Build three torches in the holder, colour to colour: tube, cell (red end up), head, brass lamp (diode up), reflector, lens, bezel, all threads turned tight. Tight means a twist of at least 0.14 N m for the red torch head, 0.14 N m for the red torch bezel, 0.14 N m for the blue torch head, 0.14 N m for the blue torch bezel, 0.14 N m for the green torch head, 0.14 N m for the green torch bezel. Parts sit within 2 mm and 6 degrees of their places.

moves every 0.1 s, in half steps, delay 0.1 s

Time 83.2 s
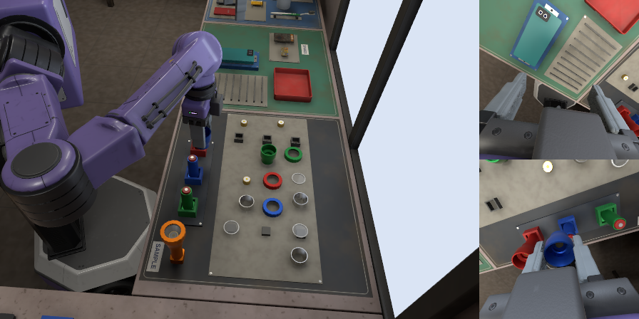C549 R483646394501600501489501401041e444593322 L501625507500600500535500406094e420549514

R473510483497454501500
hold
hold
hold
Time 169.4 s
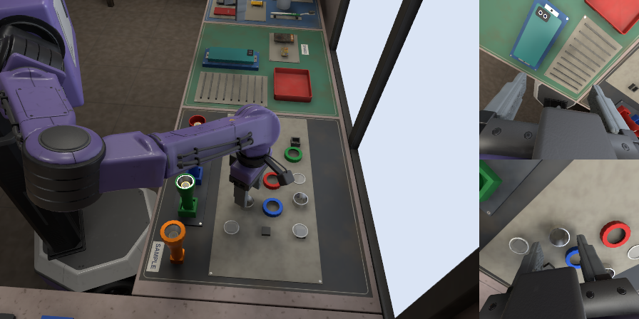C549 R512670373499600500553500585052e449589325 L501626507500600500535500406094e420549514

hold
R500516500499500497500
R499528502
R497538501
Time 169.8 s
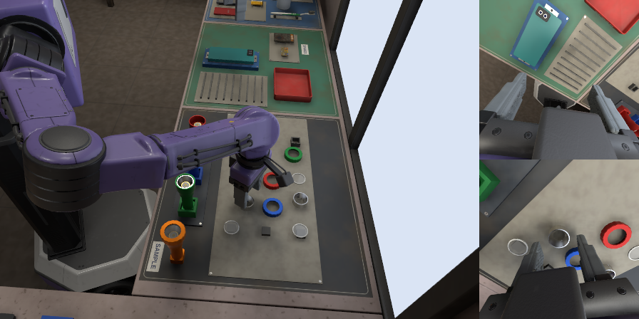C549 R512671373500600500554500584052e449589325 L501626507500600500535500406094e420549514

R497534501
R500524500
R500512500
hold
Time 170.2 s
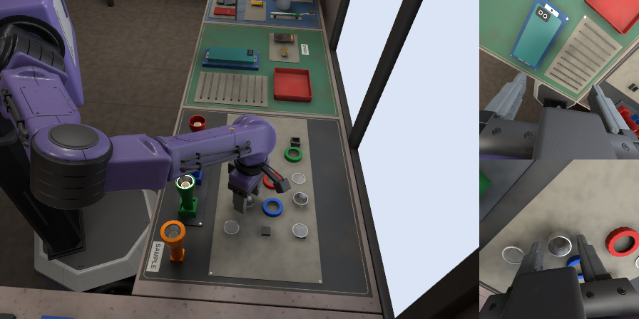C549 R512676373501600500553500584052e450589326 L501626507500600500535500406094e420549514

hold
hold
R500500500500500500481
hold
hold
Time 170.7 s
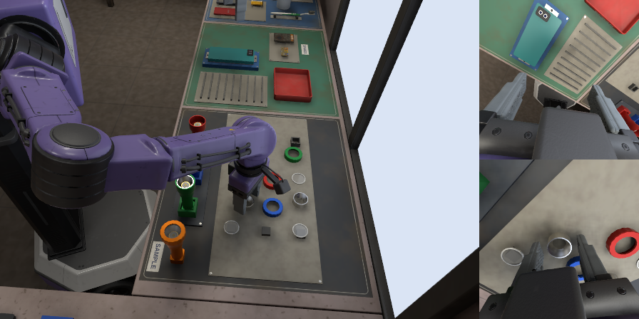C549 R512677373501600500554500584040e450589326 L501626507500600500535500406094e420549514

hold
R500490500
R500472500500500500497
R497442501
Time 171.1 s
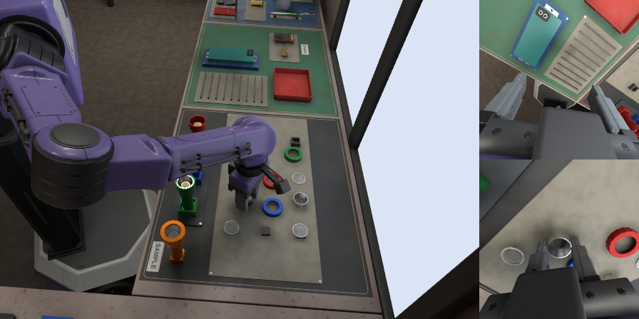C549 R512676373501600500554500584035e450589326 L501626507500600500535500406094e420549514

R494414503
R487390507
R477378513499500502500
R461380522
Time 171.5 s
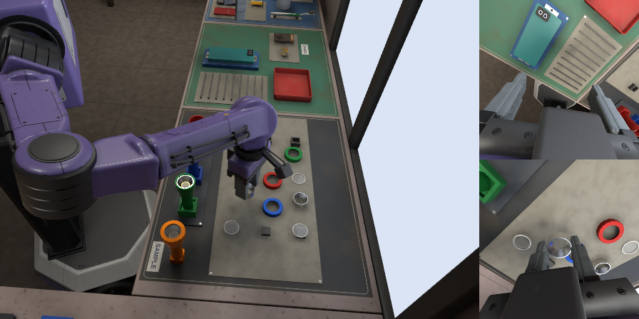C549 R511662374501600500554499584035e446591323 L501626507500600500535500406094e420549514

R439390533
R419414545
R400444555e481540490
R390470561e482532490
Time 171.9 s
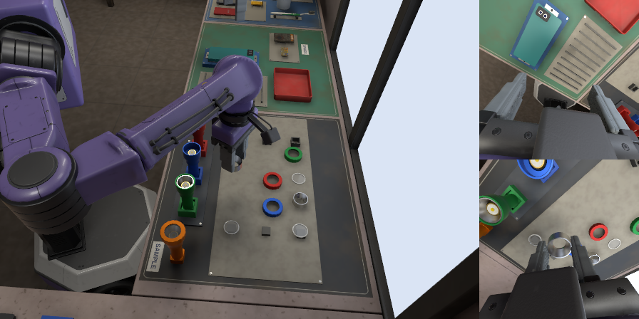C549 R501645379501600500554500584035e442596321 L501626507500600500535500406094e420549514

R385490561e485522494
R398500554
R421508541501500503500
R446512528
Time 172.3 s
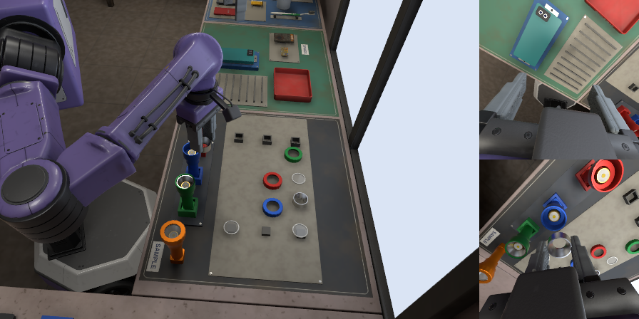C549 R484643389501600499554500584035e439601319 L501626507500600500535500406094e420549514

hold
hold
hold
R497500501
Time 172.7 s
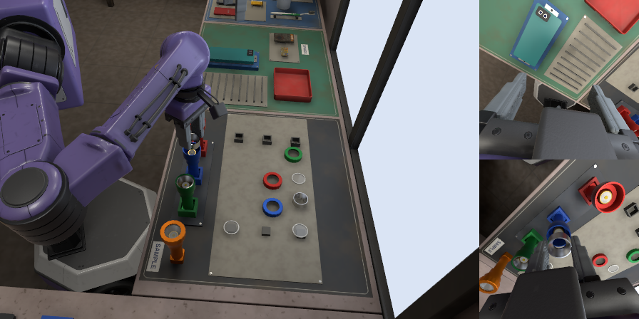C549 R479644391500600500554500584035e438602319 L501626507500600500535500406094e420549514

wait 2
R497508501
R497518501
R497528501
R500530500
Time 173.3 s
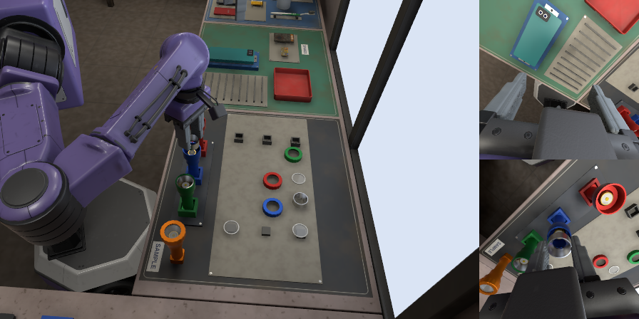C549 R479645392500600500554500584035e438602319 L501626507500600500535500406094e420549514

R500526500
R500520500
hold
hold
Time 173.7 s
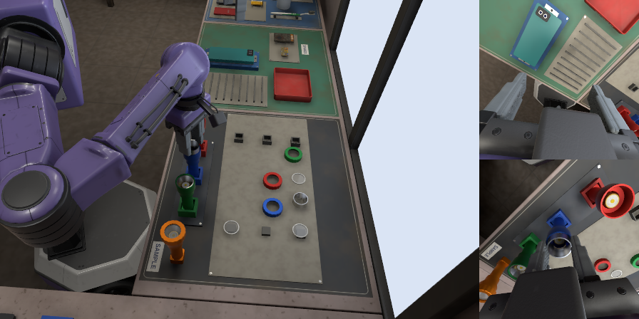C549 R479650392500600500554500584035e438603319 L501626507500600500535500406094e420549514

hold
hold
R500500500500500500517
hold
hold
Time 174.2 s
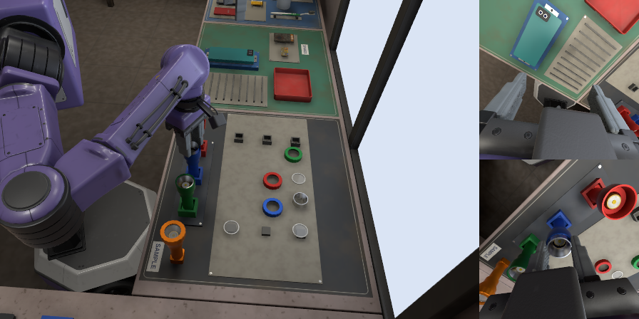C549 R479651392500600500554500584047e437604319 L501626507500600500535500406094e420549514

hold
R504492500
R515478497
R541470491
R578472481
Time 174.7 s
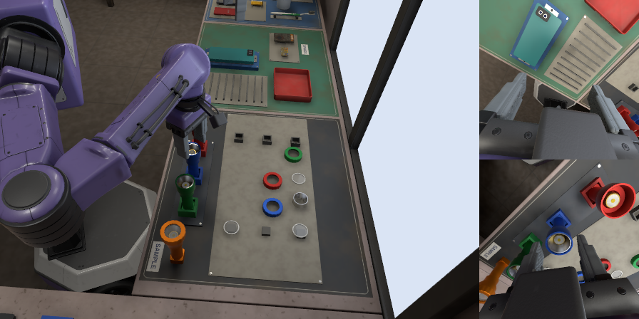C549 R479650391500600500554500584052e438603319 L501625507500600500535500406094e420549514

R612482474
R634494470
R642502468
R644508469
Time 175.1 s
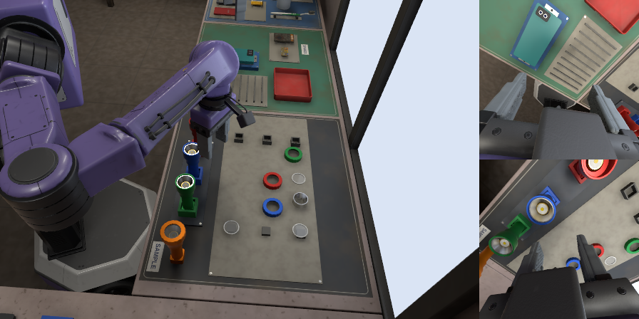C549 R495646388499600500554501584052e444593322 L501625507500600500535500406094e420549514

R642514468
R642522468
R641536467
R637550469
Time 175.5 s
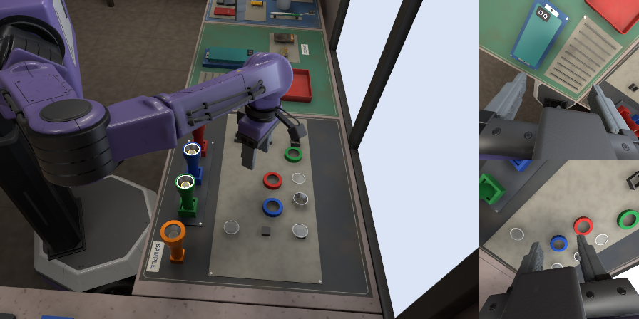C549 R518648382499600500554501584052e454581330 L501625507500600500535500406094e420549514

R623570473
R604588476
R576596482
R547588489
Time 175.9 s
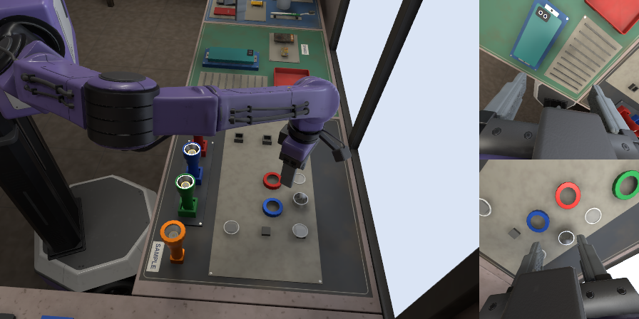C549 R539658378499600500554501584052e466580343 L501626507500600500535500406094e420549514

R522566494
R508538498
R501516498499500497500
hold
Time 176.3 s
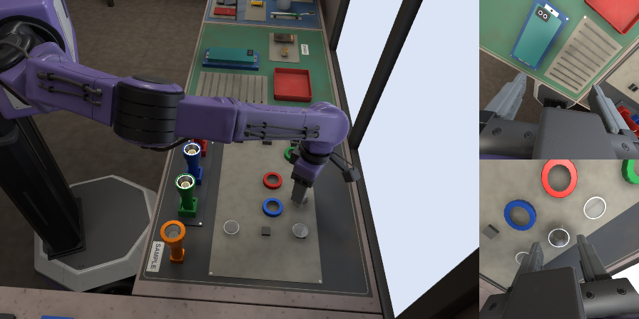C549 R545670376499600500554500584052e471586349 L501626507500600500535500406094e420549514

hold
hold
R501514498
R501528498
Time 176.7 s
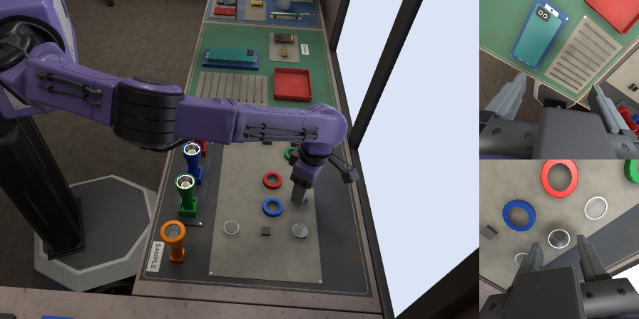C549 R545670376500600500553500585052e471586349 L501626507500600500535500406094e420549514

R498538499
R498536499
R500524500
hold
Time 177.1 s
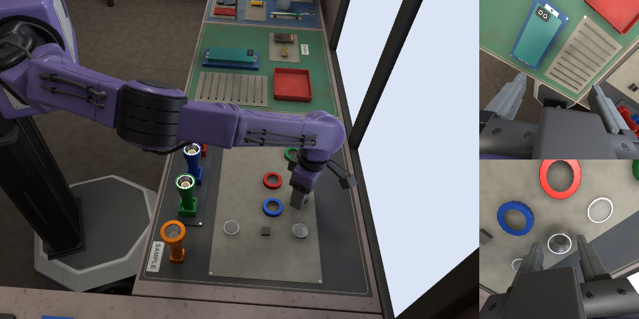C549 R545676376500600500554500584052e472588349 L501626507500600500535500406094e420549514

hold
hold
R499500502500500500481
hold
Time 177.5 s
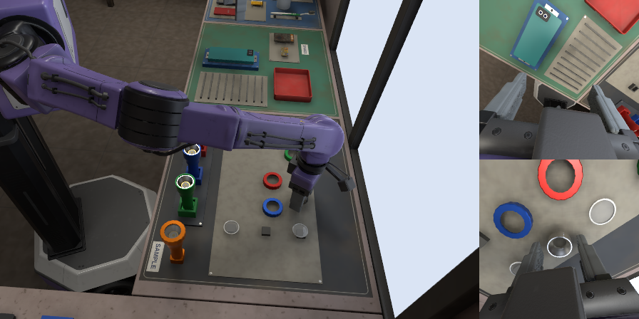C549 R545677376500600500554500584052e472589350 L501625507500600500535500406094e420549514

hold
hold
R500496500
R500480500500500500497
R498460499
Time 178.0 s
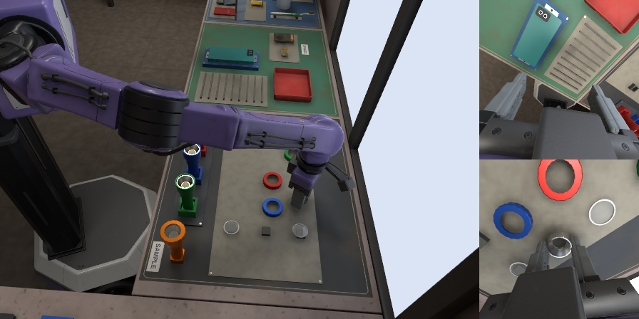C549 R545677376500600500554500584035e472589350 L501626507500600500535500406094e420549514

R494428503
R486402509
R470386518
R454386527
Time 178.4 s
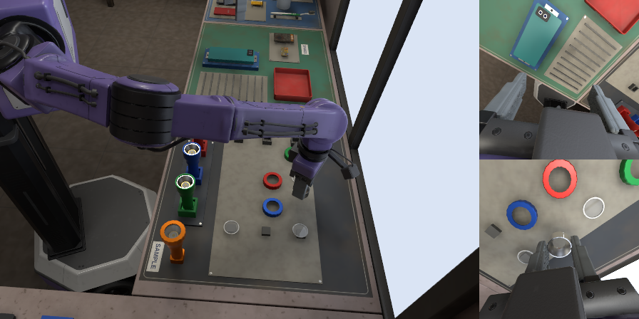C549 R544665377500600500554500584035e470584348 L501626507500600500535500406094e420549514

R433396539502500501500
R416412550
R401432558
R391450564
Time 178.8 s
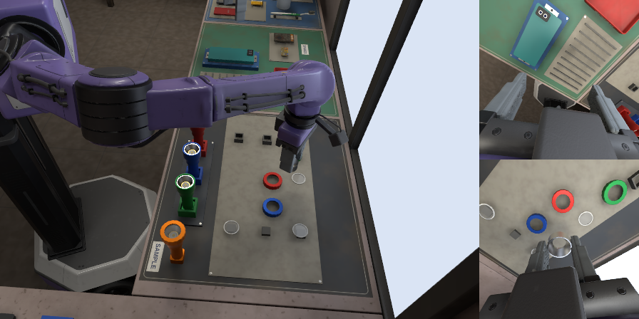C549 R533648383501600501554499584035e463577341 L501626507500600500535500406094e420549514

R386470568
R382482571
R381492572
R380496571
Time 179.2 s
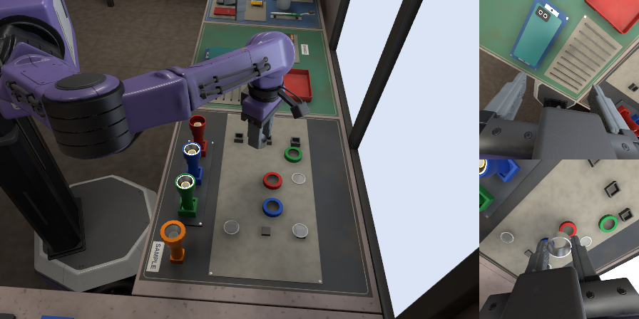C549 R515643394501600500554499584035e457576335 L501626507500600500535500406094e420549514

R380500571
R381500570
R383502569
R392504565
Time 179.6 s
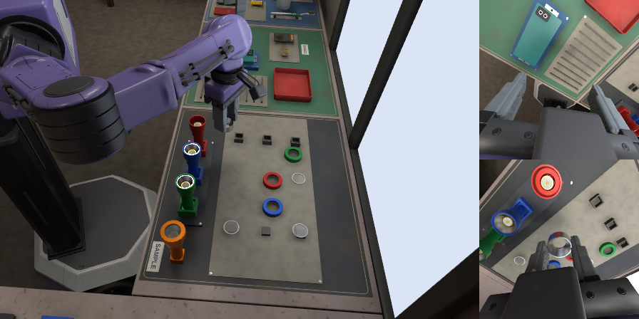C549 R496643406501600500554499584035e455576333 L501626507500600500535500406094e420549514

R410508554
R433510539e513498514
R460510524
R480506512
